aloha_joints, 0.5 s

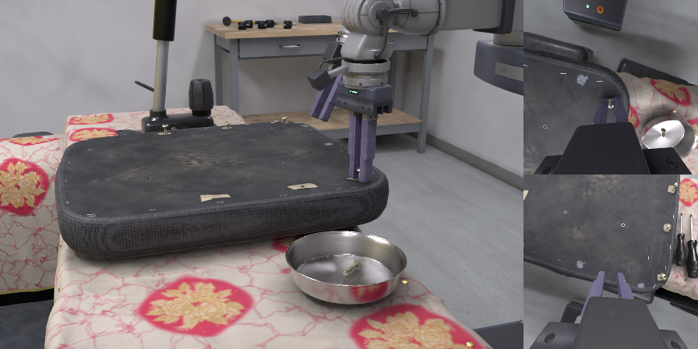R joints -12 21 25 0 -62 0, 596 -54 112, 46 10 -88, 21 -98 0, 22. L joints 6 95 95 0 -90 -168, 638 228 84, 0 0 -100, -30 95 0, 12. Torso joints 693. Camera 1019 1029 378, -25 -91 -32, -96 27 -1
[0.098, 0.095, 0.095, 0.000, -1.571, -2.931, 0.15, -0.208, 0.021, 0.025, 0.002, -1.079, -0.003, 0.28, 0.693]

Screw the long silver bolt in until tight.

[0.098, 0.095, 0.095, 0.001, -1.570, -2.192, 0.34, -0.208, 0.021, 0.025, 0.002, -1.080, -0.003, 0.28, 0.693]
